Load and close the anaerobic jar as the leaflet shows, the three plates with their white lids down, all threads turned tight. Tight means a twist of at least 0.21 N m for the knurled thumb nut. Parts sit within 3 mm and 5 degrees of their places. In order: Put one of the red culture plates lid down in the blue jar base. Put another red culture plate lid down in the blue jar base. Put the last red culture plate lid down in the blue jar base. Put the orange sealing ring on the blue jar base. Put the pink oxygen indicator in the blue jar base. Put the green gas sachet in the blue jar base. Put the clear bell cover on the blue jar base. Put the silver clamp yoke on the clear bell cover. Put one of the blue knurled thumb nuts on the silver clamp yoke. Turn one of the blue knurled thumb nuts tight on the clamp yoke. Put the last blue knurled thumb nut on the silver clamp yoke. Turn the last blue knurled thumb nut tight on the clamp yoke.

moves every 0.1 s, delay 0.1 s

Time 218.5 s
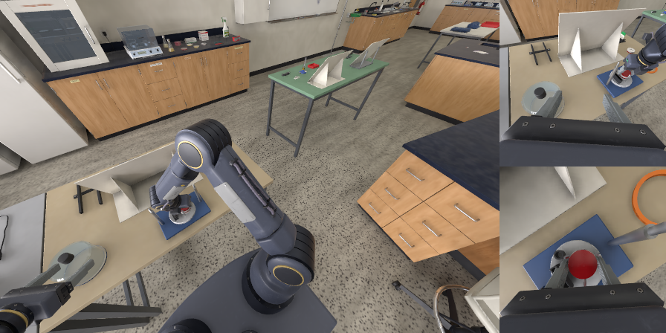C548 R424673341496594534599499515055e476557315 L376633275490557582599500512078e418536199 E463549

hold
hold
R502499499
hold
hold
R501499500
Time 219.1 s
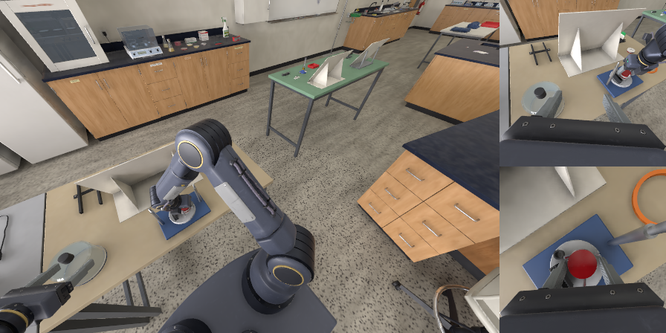C548 R424673341496594534599499515062e476557315 L376633275490557582599500512078e418536199 E463549

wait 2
R501495500
R501489499
R502478498
R503467495500500500503
R508458491501499500500
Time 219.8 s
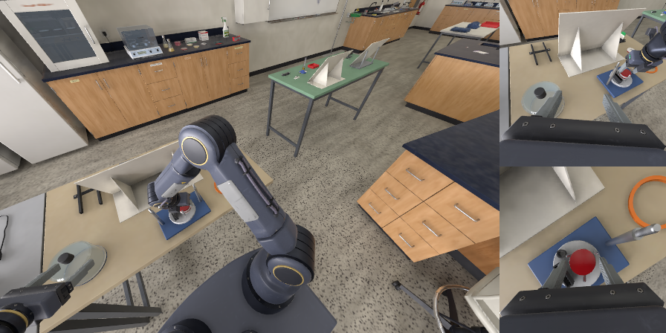C548 R424667340495594534599500515062e479555314 L376633275490557582599500512078e418536199 E463549

R515455487502498501505
R526459493505496502500
R534466505508494503500
R533477524511493504500
R525491541511493504504
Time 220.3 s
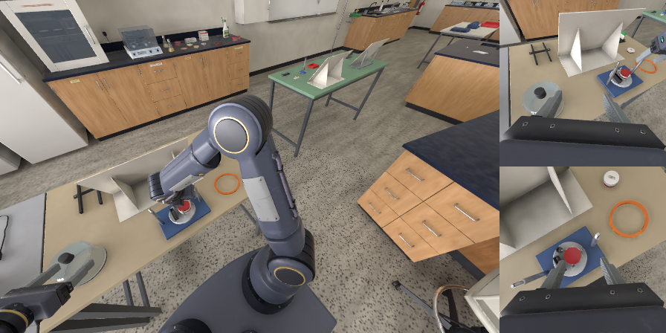C548 R435647339490591541598501521067e496542309 L376633275490557582599500512078e418536200 E463549

R515503553511493504500
R508511559510493504500
R504514558510493504500
R506515559510493504505
R509515555510493504500
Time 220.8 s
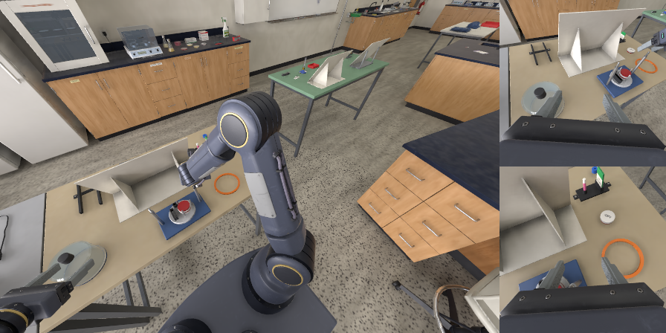C548 R441650367478580555594503534076e500542312 L376633275490557582599500512078e418536199 E463549

R511514550510493504500e504518533
R512513546510493504503e520522545
R515513550511493505500e531527550
R517515553511492506500
R517518553511492506500
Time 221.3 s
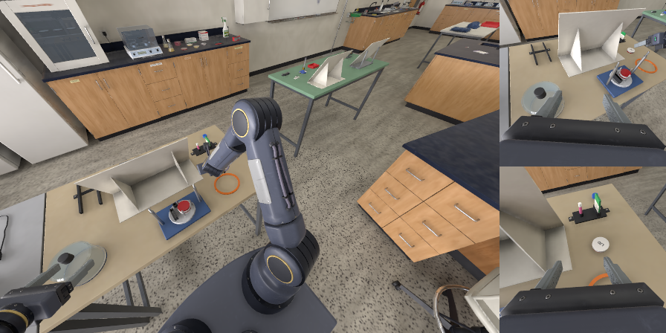C548 R447658393465568565589501546079e503552329 L376633275490557582599500512078e418536199 E463549

R514520549511493505500
R508523538508495504500
R503523527505497503500
R499514514503498502500
R499506506
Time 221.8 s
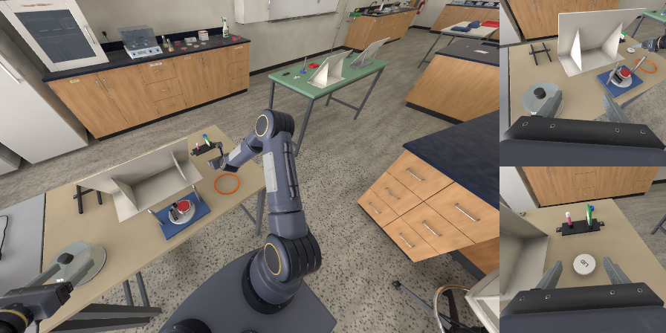C548 R452669413455557569584500555079e517571349 L376633275490557582599500512078e418536199 E463549

hold
R500500499
hold
hold
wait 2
R500499499
